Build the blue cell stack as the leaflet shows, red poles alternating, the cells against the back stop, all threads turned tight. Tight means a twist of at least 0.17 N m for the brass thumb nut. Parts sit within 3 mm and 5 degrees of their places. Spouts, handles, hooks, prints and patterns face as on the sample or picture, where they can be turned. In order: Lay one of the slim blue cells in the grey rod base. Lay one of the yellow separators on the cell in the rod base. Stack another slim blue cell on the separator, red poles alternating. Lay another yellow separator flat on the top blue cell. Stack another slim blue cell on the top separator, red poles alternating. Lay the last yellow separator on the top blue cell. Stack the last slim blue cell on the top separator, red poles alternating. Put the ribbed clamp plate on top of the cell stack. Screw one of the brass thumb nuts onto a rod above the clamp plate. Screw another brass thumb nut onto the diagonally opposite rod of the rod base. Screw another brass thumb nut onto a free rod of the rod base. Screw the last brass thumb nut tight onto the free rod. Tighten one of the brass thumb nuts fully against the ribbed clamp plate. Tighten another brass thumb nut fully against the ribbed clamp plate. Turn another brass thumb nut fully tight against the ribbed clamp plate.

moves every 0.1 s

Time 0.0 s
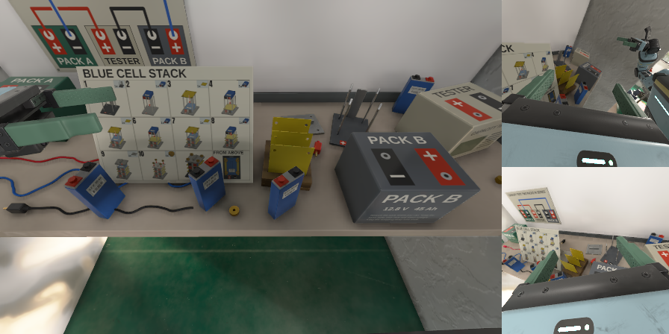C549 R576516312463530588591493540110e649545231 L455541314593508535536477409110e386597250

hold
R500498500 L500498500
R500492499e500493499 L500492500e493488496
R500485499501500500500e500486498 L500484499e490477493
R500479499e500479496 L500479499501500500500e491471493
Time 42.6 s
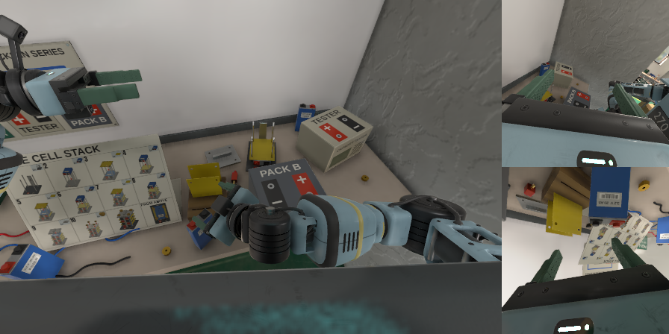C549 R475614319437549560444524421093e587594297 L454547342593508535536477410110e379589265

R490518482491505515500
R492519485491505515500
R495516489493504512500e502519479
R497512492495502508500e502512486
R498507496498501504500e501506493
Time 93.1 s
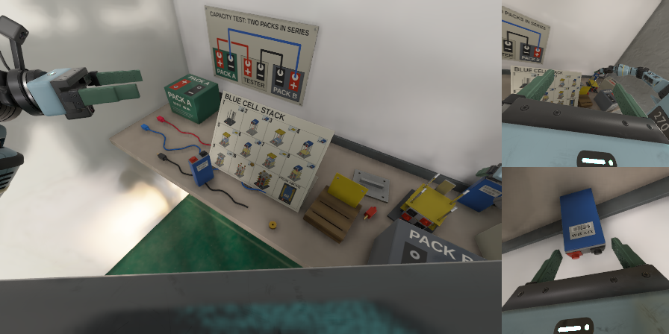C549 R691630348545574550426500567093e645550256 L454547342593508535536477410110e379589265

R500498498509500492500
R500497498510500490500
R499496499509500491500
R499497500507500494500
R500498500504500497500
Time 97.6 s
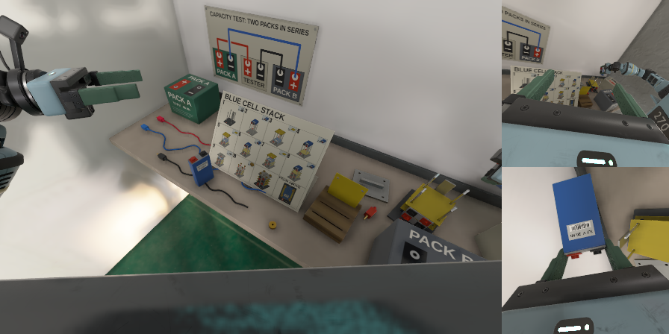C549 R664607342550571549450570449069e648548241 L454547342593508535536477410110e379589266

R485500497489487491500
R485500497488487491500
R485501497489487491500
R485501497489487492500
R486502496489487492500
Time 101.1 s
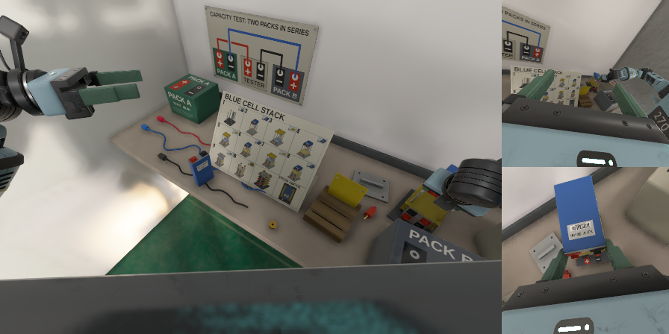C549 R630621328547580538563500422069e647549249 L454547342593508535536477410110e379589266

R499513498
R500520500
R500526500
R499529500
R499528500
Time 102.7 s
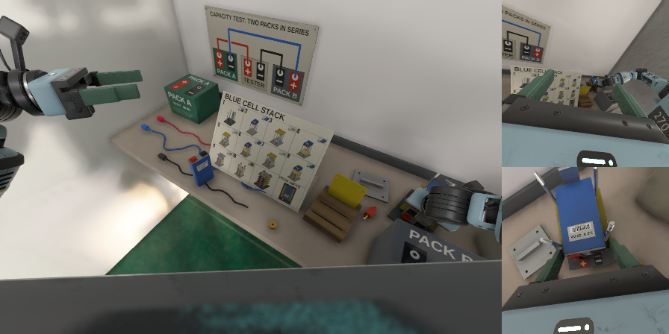C549 R631641329547580538563499423085e645553258 L454547342593508535536477410110e379589266

hold
hold
R495492496
R490484493
R488479492
R488476495501499499525
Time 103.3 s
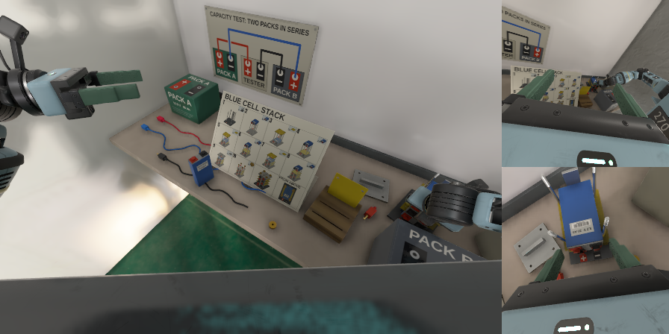C549 R627635327547580538563499423085e646552255 L454547342593507535536477410110e379589266

R488468506503498497500
R486463519504497496500e498493509
R481465530505496496500e493491523
R476470534505496495500e489493532
R468478533505497495500
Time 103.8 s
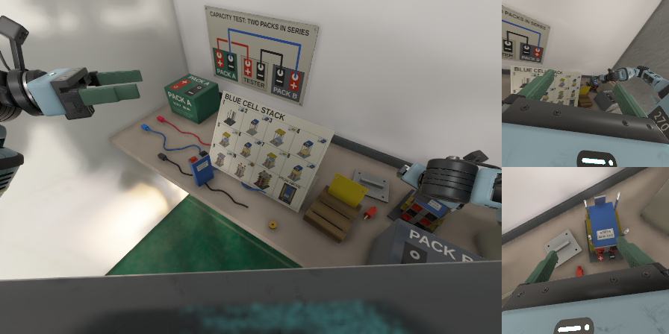C549 R618617337550573547568500427110e643549262 L454547342593508535536477410110e379589266

R461486529505497495500
R456493523506496495500
R452498516506496495500
R451502507505497495500
R451505501505497494500e467509539
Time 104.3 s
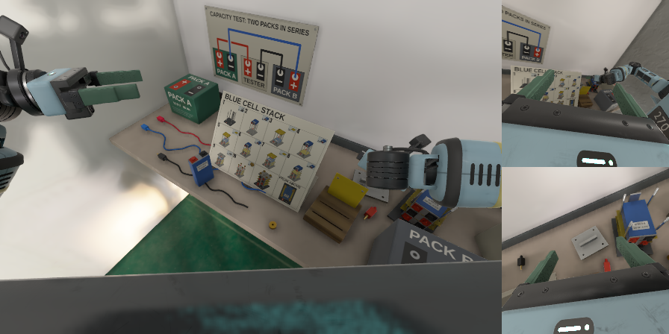C549 R594614348553563557572501431110e630551285 L454547342593508535536477410110e379589266

R452507494505496494500e465511535
R455508489505496495500e465514530
R465508489504497496500
R477508490503498497500
R490505494
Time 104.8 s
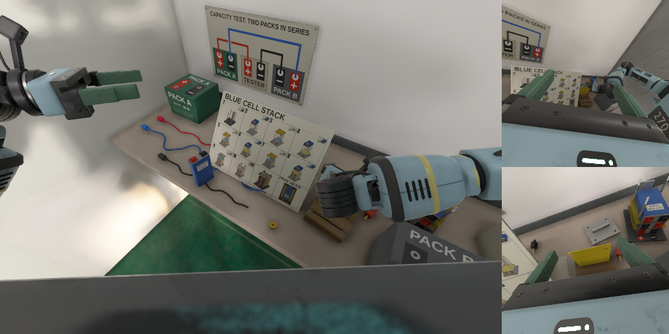C549 R574617343555553565576500435110e614557299 L454547342593508535536477410110e379589265

hold
R500500500
hold
hold
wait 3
R506507504
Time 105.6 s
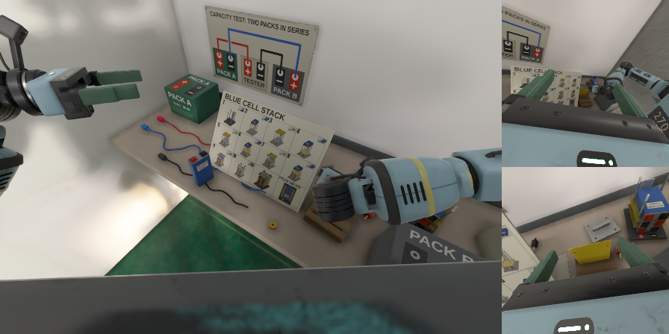C549 R572618342555552565577500436110e613558300 L454547342593508535536477410110e379589265

R511514507499499499500
R512518508
R510518509
R509517508
R507513507
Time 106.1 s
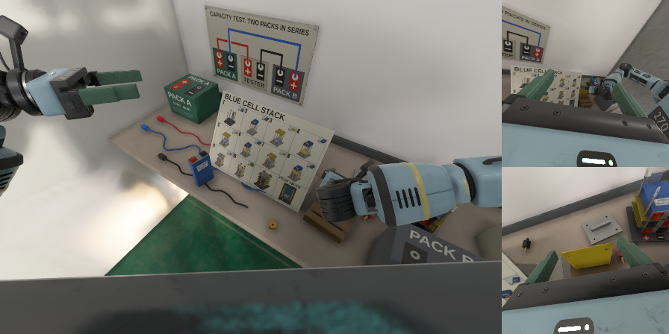C549 R578627347555552565577499436110e615561298 L454547342593508535536477410110e379589265

R503508503
R501503501
hold
R500499500500500500484
hold
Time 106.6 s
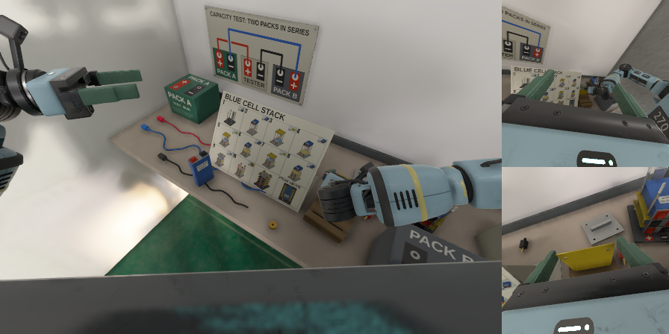C549 R579629348555553565577499436104e615562298 L454547342593507535536477410110e379589265

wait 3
R500500500500500500495
hold
hold
R500489500
R500479500501500501500
R501476500502503503500
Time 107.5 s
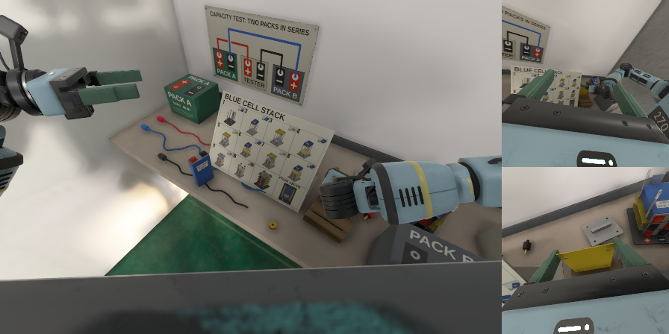C549 R579624348554553566577500436098e616559297 L454547342593507535536477410110e379589265

R502479500504505506500
R504484500506508510500e508493494
R506490498507510512500e509496493
R508492498508511513500
R509495497508511513500
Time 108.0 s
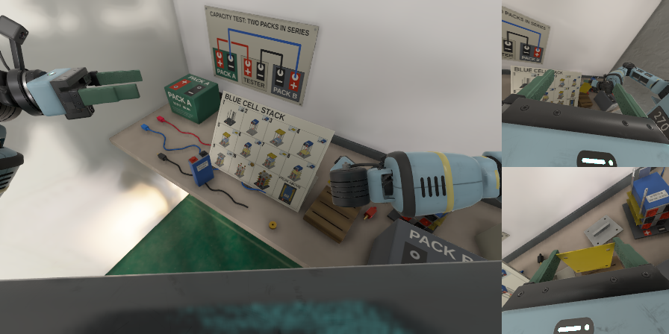C549 R581616347554556563564521426098e621557294 L454547342593508535536477410110e379589265

R510495497508511513500
R511497496507511513500
R511498496507511513500
R511498497508512513500
R512498497508512513500
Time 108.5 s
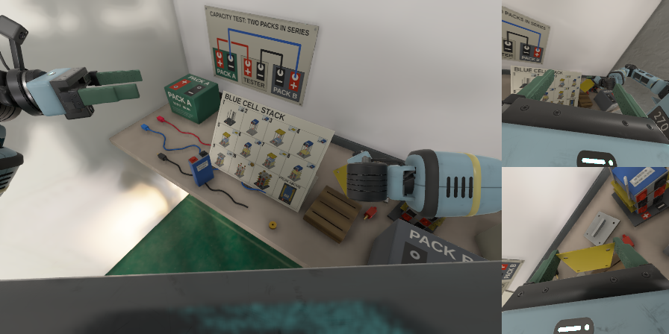C549 R587615345553560560539545420098e628558287 L454547342593507535536477410110e379589266

R512499496507512512500
R511499496507512512500
R511499496508512512500
R511499496508512512500
R511500496507512512500
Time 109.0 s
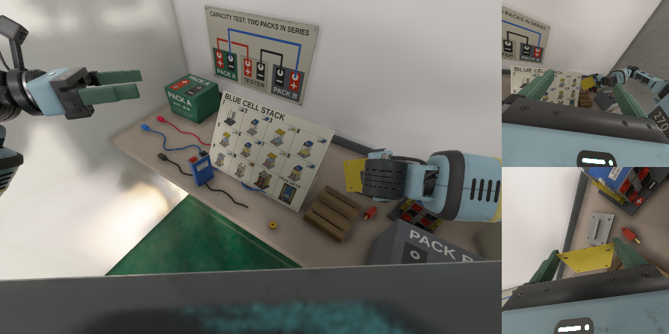C549 R593614343551564557511561422098e633558280 L454547342593507535536477410110e379589265

R512500496507513512500
R512499497507513512500
R511500496507513512500
R511500496507513511500
R511500496507513511500
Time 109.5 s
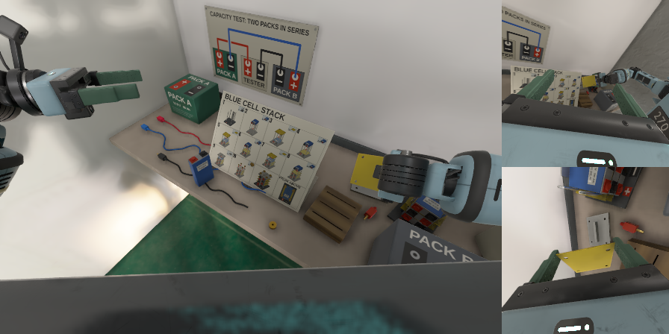C549 R599614341550569553474570433098e637558273 L454547342593507535536477410110e379589266

R512500496507513511500
R511500496507513511500
R511499496507514511500
R511500496507514511500
R512500496506514511500e506494489
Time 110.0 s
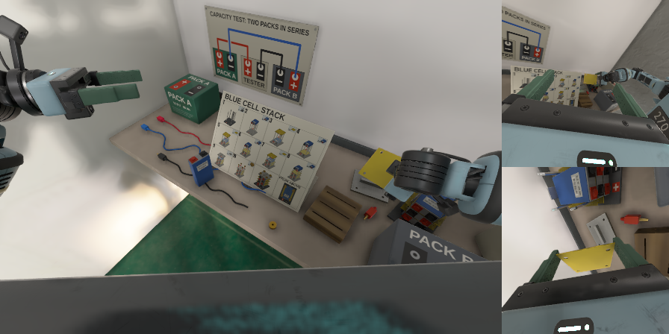C549 R606614339548573550444569453098e641558267 L454547342593507535536477410110e379589266

R512500497506514511500e505493490
R511500497507514510500
R511501496507514510500
R511500496506514510500
R512499496506515510500
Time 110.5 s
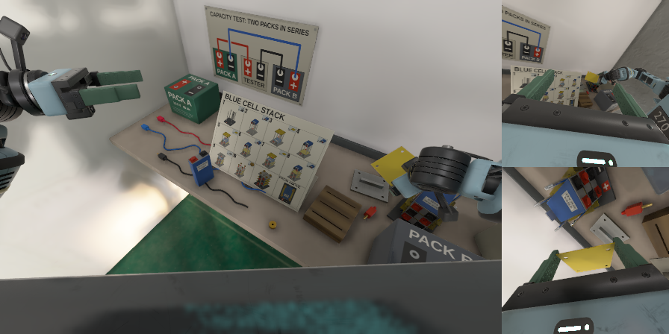C549 R612615337546576546422559480098e643555262 L454548342593508535536477410110e379589266

R511500496506515510500
R511501496506515510500
R511501496506515509500
R511500496506515509500
R512500496507515509500
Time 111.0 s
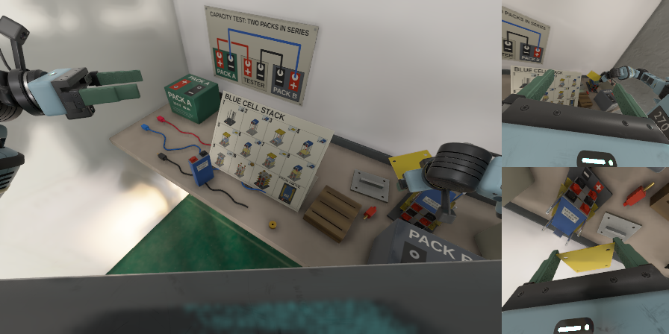C549 R618615335544580541411544510098e645554256 L454547342593507535536477410110e379589266

R512501496506515509500
R511501496506515509500
R511500497506515509500
R511501496506515509500
R511501496505516508500
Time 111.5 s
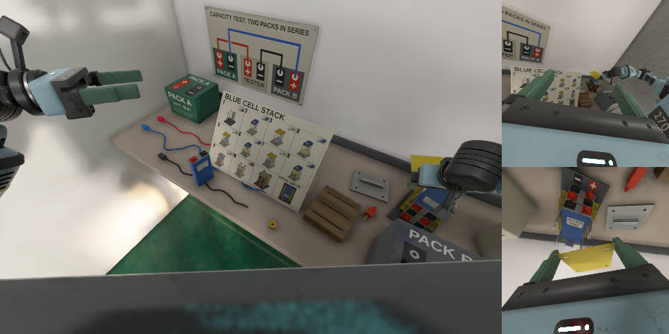C549 R624616333542582538412528538098e647552251 L454547342593507535536477410110e379589266

R511501496505516508500
R511502496506516508500
R511503496506516508500
R510504497505516508500
R509504497504515507500
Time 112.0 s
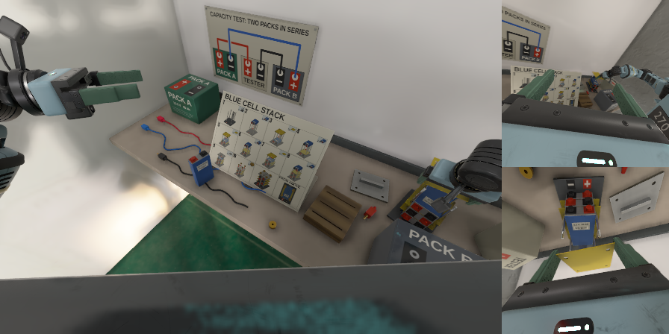C549 R630617331540585534427507568098e647551248 L454547342593507535536477410110e379589266

R505503498503509504500
hold
hold
hold
R502501499501503502500
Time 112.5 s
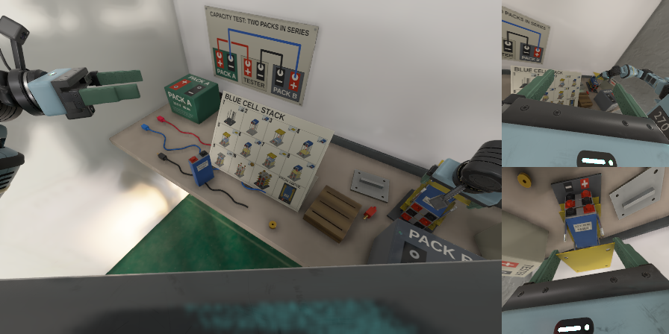C549 R632618331539586533432503574098e648551247 L454547342593508535536477410110e379589266

R503503499502506503500
R502502499502505502500
hold
hold
hold
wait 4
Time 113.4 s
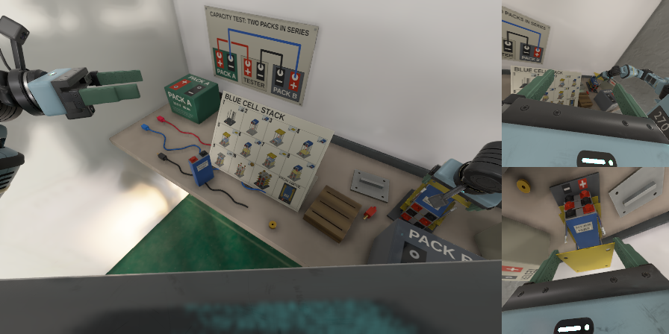C549 R632619330539586532437499577098e648550247 L454547342593508535536477410110e379589266

R499508501499500499500
R499515501
R499516500499500499500
R500513500
R500510500
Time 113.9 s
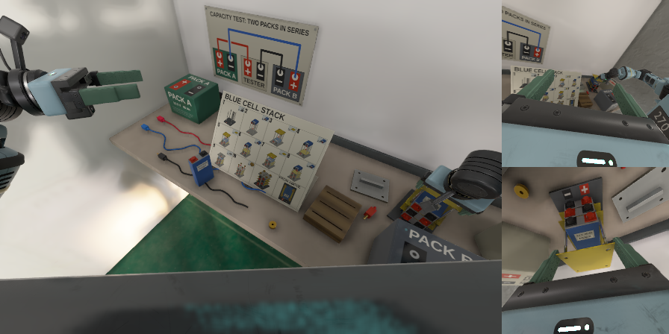C549 R632626330540586531437501577098e647553249 L454547342593508535536477410110e379589266

R500509500
R500512500
R500516500
R500519500
R500521500
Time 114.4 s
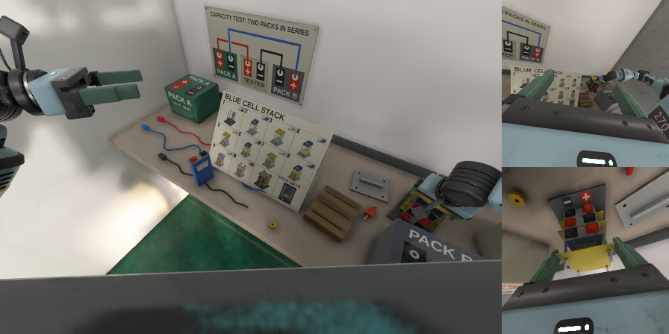C549 R632634330540587531437501577098e646555251 L454547342593508535536477410110e379589266

R500517500
R500510500
R500505499
R500502500500500500512
hold
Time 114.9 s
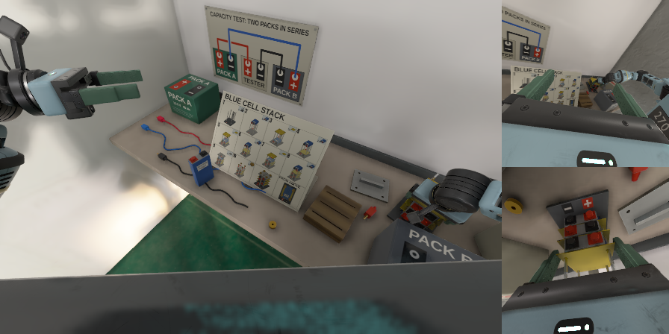C549 R632638331539587531437501577105e646557253 L454547342593508535536477410110e379589266

R500499500
hold
hold
hold
R496491497
R492482494
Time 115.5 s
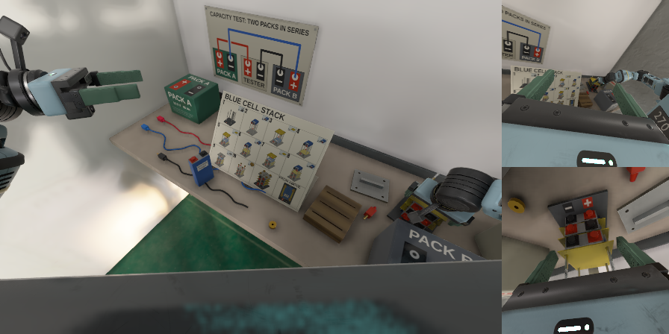C549 R631636329540586531437501577110e646556252 L454547342593508535536477410110e379589266

R489478492
R488479492500500500483
R480478495500497501500
R470479499499493502500
R459484504499488503500e498500510
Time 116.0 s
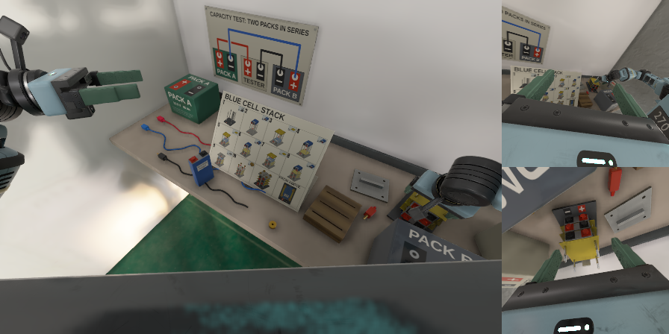C549 R619624327535587533431500573093e647553250 L454547342593507535536477410110e379589266

R450490510500485504500e495503519
R446495513500484504500
R445496514500484503500
R445498514501484503500
R446498515501484503500
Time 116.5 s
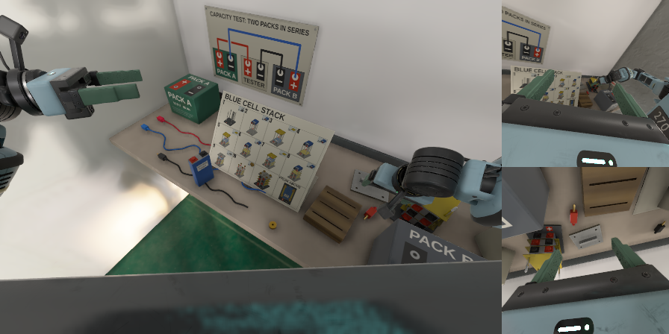C549 R590621334518589543413495548093e642558263 L454547342593508535536477410110e379589266

R446499514502484503500
R445499515503484503500e481509532
R445499515503484503500
R446499515503484502500
R446499515503485502500
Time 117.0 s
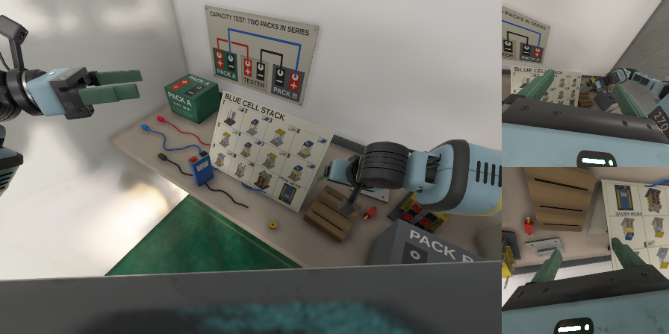C549 R560620341500587550403489520093e631564280 L454547342593508535536477410110e379589265

R446499515504485502500
R446499515505484502500e473507527
R446499514505484502500e471505526
R446498515506485501500e470507524
R446499515506485501500e468508522
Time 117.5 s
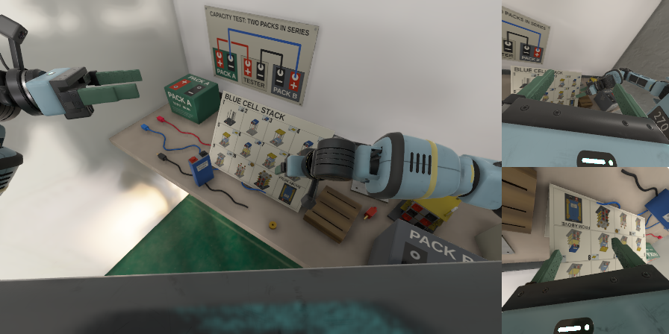C549 R530619350483582555401486490093e616569295 L454547342593508535536477410110e379589266

R446500514507485502500e468507520
R446499514507485502500e467506518
R446499514507486501500e465505517
R446498515508486501500e464504515
R447499515509486501500e464504513
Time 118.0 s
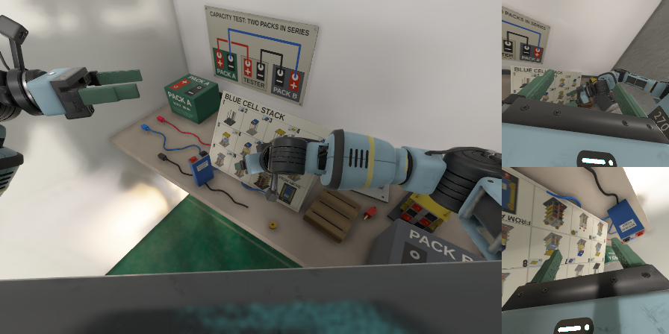C549 R503619357467574558408487464093e596572306 L454547342593508535536477410110e379589266

R447499514509486501500e464504511
R447500514509487501500e462504510
R447500515510487501500e461503508
R448502514510487501500e460504505
R450503513510488501500e461504503
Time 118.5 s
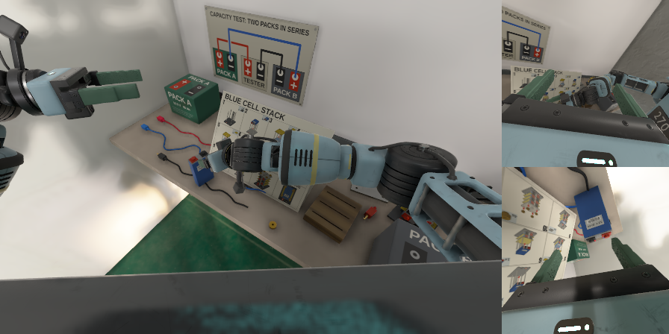C549 R471619365449562560422496438093e575574311 L454547342593507535536477410110e379589266

R460505510508490501500
R473506507506493500500
R487503504
hold
hold
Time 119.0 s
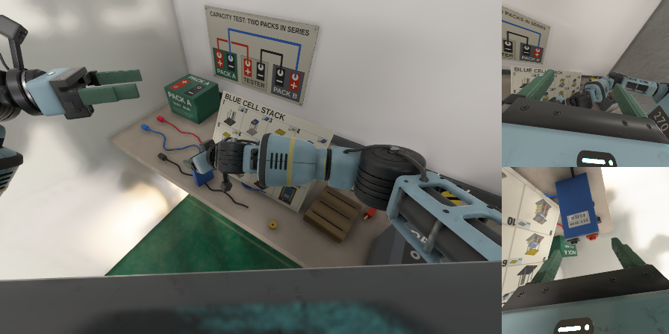C549 R460621368444558560427501432093e564575311 L454547342593507535536477410110e379589266

hold
hold
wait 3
R496508507500499500500
R493515512501498500500
R491518512501498500500
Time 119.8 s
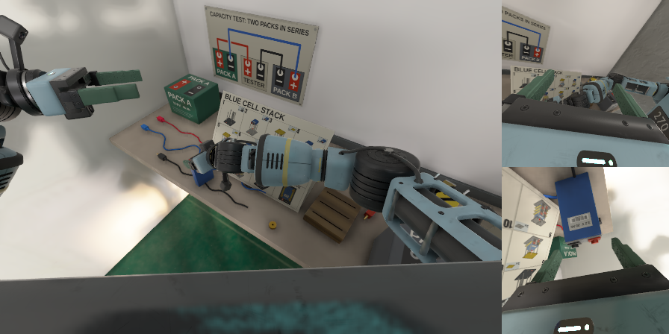C549 R459624370443557559428501430093e561576310 L454547342593508535536477410110e379589266

R493516509
R496509504
R499503501
hold
R500500500500500500467
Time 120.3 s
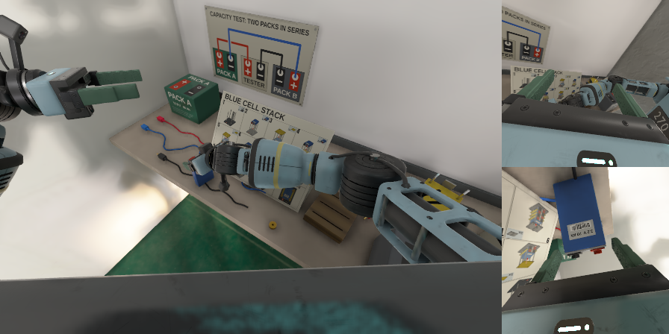C549 R457628373443557559429501430093e557578309 L454547342593507535536477410110e379589266

hold
hold
hold
hold
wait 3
R500490500
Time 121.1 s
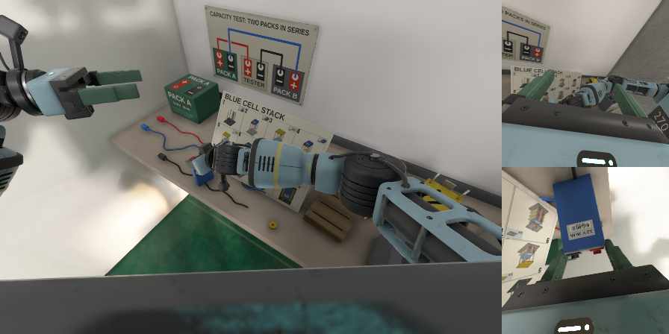C549 R457628373443557559429501430069e557578309 L454547342593507535536477410110e379589265

R501478499
R506466495502499497500e513476509
R515463487503498492500
R525464481504496488500
R533468477505495486500
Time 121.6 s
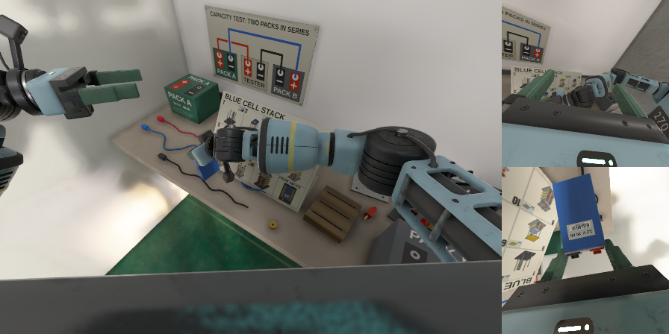C549 R462615369447561559430509429069e565565313 L454547342593507535536477410110e379589265

R540472477505495485500
R543475477504495484500e534465502
R545478477504494484500e534465499
R547480478504494484500e534468495
R549482479503494484500e534470492
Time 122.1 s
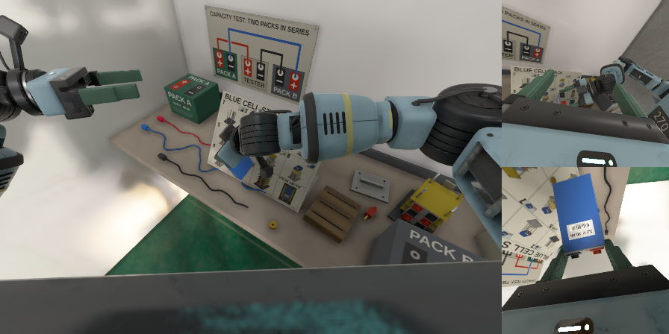C549 R488601355463571559446536424069e584548314 L454547342593507535536477410110e379589265

R549482480503494484500e534470490
R550485481502493484500e534472487
R551486482502493484500e534474484
R553487483501493484500e534476481
R553489483501493484500e534480479
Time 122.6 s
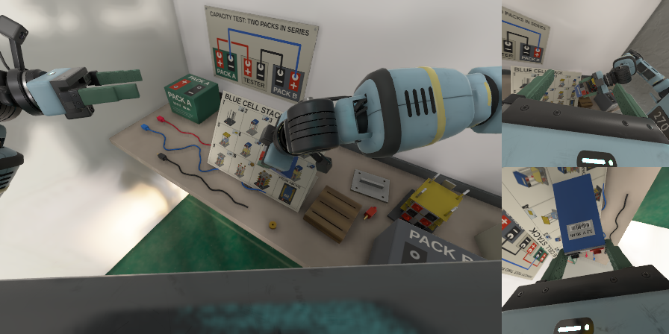C549 R515594345478579558469550419069e603533306 L454547342593507535536477410110e379589265

R554490484501493484500e534483476
R554491485500493483500e534485474
R555492486499493483500e533488471
R555494486499492484500e533491468
R556496487499492484500
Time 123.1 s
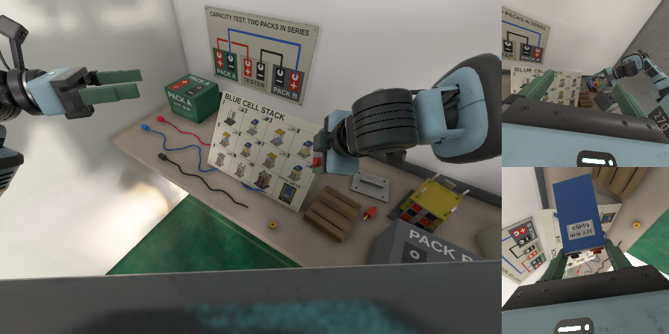C549 R545590337494583555496555416069e622526291 L454547342593507535536477410110e379589266

R556498488498492483500
R556498489497493483500
R557500490497493484500
R557504490497492484500e526511461
R557505491496492484500e522513462
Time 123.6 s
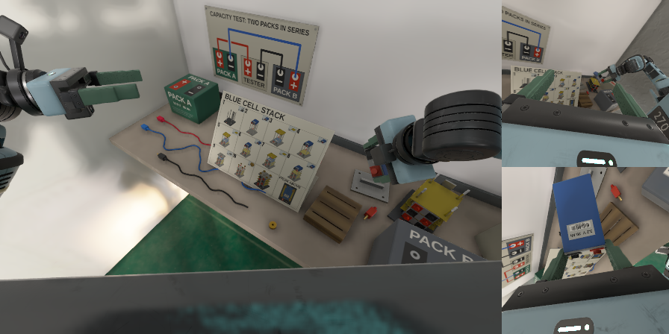C549 R575590331510586550523547415069e638530270 L454547342593507535536477410110e379589265

R556507493495492484500
R556510494495493484500
R555513495495493484500
R554516497494492484500
R552520499494492485500
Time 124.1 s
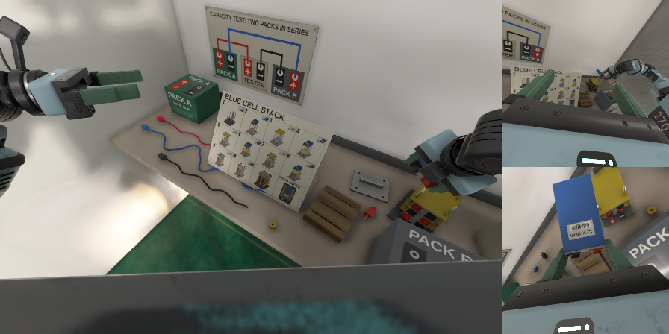C549 R602596328525586544545530416069e646541252 L454548342593508535536477410110e379589266

R549525501494493485500
R544531504493493485500
R537533507493493486500e498507506
R525529507494495488500e498506511
R515522505496496491500e497503513
